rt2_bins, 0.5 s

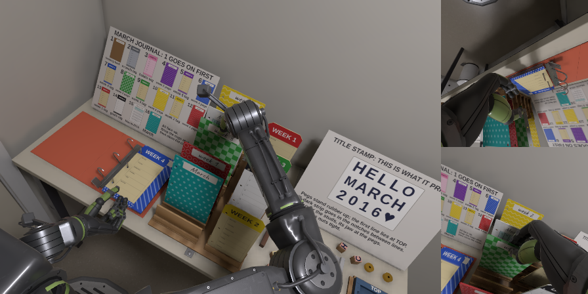R 587 -175 244, 4 26 -96, 100 -5 2, 0, tips 15 40 124, 23 53 125, 7 53 125, -10 40 65, -21 39 59. L 344 -5 89, 100 -1 2, -2 30 95, 31, tips 15 -24 124, 23 -70 125, 6 -70 125, -10 -41 63, -22 -39 55. Base. Camera 63 -296 824, 62 13 -77, 42 -89 19

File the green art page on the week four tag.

0 136 126 191 127 124 128 255 131 141 119 126 120 124 127 120 122 128 128 125 129 128 126 131 123 159 154 64 128 171 128 128 128 128 128 128 128 128 128 128 128 129 128 127 131 128 128 128
